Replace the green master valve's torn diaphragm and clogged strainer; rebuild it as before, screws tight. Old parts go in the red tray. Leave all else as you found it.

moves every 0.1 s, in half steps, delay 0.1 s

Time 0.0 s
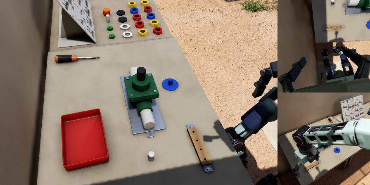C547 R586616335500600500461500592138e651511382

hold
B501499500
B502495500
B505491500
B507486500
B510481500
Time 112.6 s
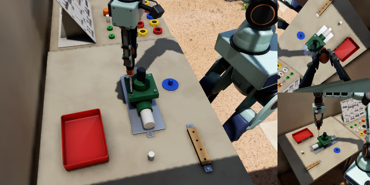C547 R495613389500600500469500405032e543543462

R498486500498546500500e514486496
R500494502500588500500e521474487
R500500500500606500500
R500500500502610500500
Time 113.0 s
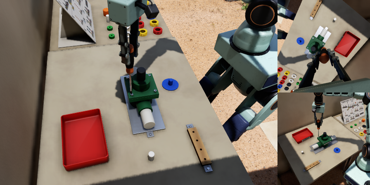C547 R494611389500600500440500420032e545540461

R500498500502610500500e527466477
R500498500500612500500
R500500500500612500500
R500500502500612500500e527474475
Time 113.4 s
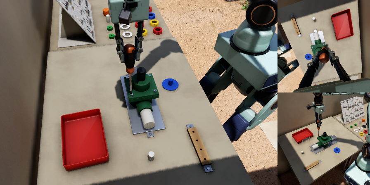C547 R494611389500600500400500490032e551533455

R500498500500610500500
R500500502500612500500
R502498500500610500500e521480473
R502500500500610500500
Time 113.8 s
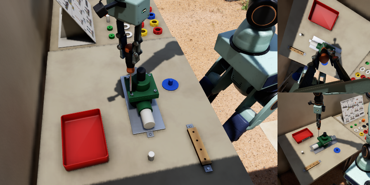C547 R494611389500600500427500568032e557527449

R500500502500610500500
R500500500500610500500
R502500500502612500500e513490476
R500498500500612500500
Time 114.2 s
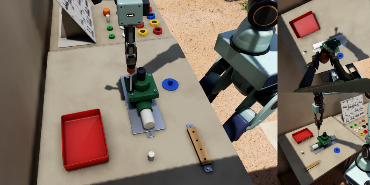C547 R495611389500600500500500600032e562523443

R500500500500612500500
R502500498500610500500
R500500498500612500500
R500498500500612500500e508494485
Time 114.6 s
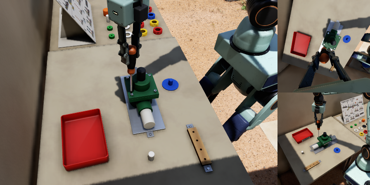C547 R495611389500600500574500567032e565521438

R500498500500610500500
R500500500500610500500
R502500498500610500500
R500500500502604500500
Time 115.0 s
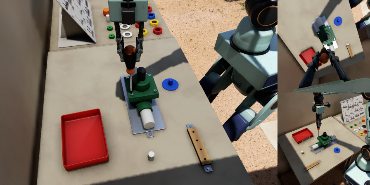C547 R495611389500600499599500490032e567520434

R500500500502564500500
R500500500500524500500
hold
hold
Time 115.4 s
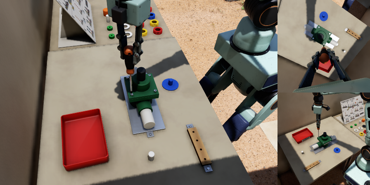C547 R495611389500600500583500444032e568519431

hold
R502504500
R502510502
R502514502500492500500
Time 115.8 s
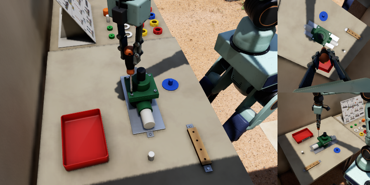C547 R495612389500600500582500443032e568519431

R500510500500454500500e490504513
R500508500500412500500e486508520
R498508502500392498500e486508520
R500506502500388498500e486506518
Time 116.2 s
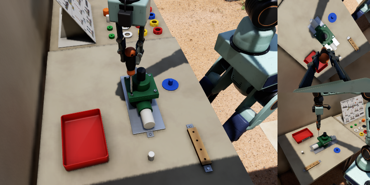C547 R495612389499600500599501483032e567520433

R500506502500386500500
R500506502500386500500
R498506502500388498500e483510522
R498506502500388498500
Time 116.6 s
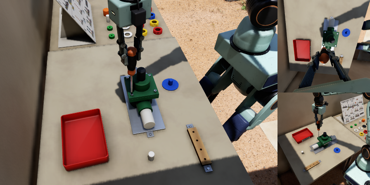C547 R495612389499600500584501554032e565521437

R498506502500388500500
R500506502500388500500e481514526
R498506500500386500500
R498504502500386500500
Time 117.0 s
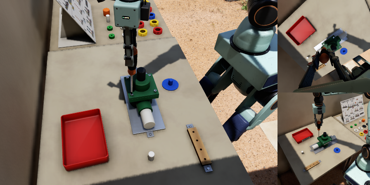C547 R495612389500600500507500600032e562523442

R498504500500388500500e478518531
R498504500500388500500
R498504500500388500500
R498504502498388500500e474524531
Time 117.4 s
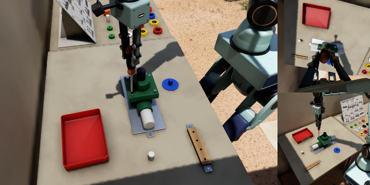C547 R495612389500600500431500572032e557526448

R498504500498386500500
R498504500498386500500
R498504500500388500500e469532530
R498504500500388500500
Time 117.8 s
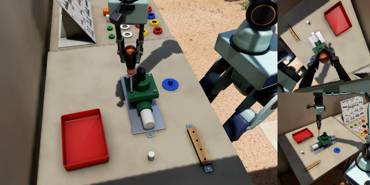C547 R495612389500600500400500497032e552531454

R498504500498388500500
R498504500498388500500e471540530
R500504500498386500500
R500504500498394500500
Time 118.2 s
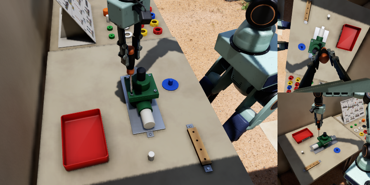C547 R495612389500600501427500431032e546539459

R500504500498434500500
R498504500498476500500
hold
hold
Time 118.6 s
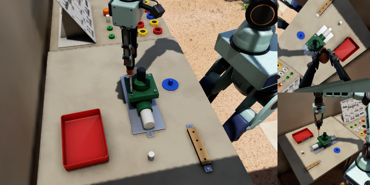C547 R495612389500600500470500405032e543543462

R500494498
R498486498500508500500
R498486500500546500500e509486495
R500494502500588500500e519476490
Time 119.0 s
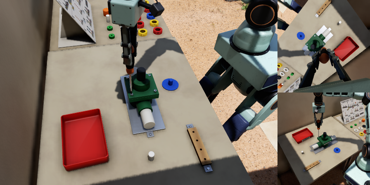C547 R495611389500600500468500405032e544543462

R500500502500608500500
R500500500500610500500
R500498500500610500500
R500498500500612500500e525470477
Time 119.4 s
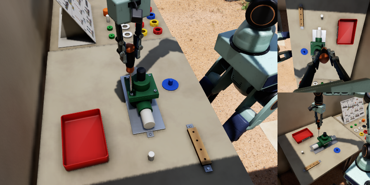C547 R495611389500600500408500460032e549536458

R500500500500610500500
R500500502500610500500
R502498500500612500500
R502498500500612500500e523478473
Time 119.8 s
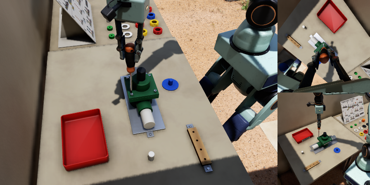C547 R495611389500600500409500541032e555529452

R500500500500612500500
R500500502500610500500
R502498500500610500500
R502500500500612500500e515488476
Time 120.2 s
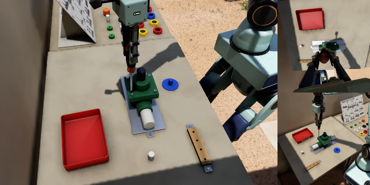C547 R495610389500600500469500595032e560525446

R500500500500610500500
R500500500500610500500
R502498498500612500500
R502500498500612500500e510492481
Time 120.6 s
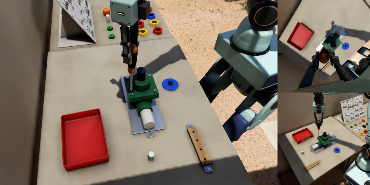C547 R495610389500600500550500587032e564522441

R500500500502610500500
R500500502500612500500
R500500498500612500500
R500500498500610500500
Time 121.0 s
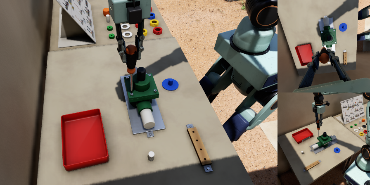C547 R495611389500600500598500521032e566520436

R498500498500610500500e506498487
R500498500500604500500
R500498502500566500500
R500500500502524500500
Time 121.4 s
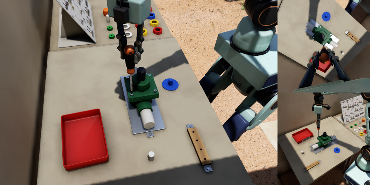C547 R495610389500600499585500447032e568519432

hold
R500500500500500500500
R500500500
R500508500
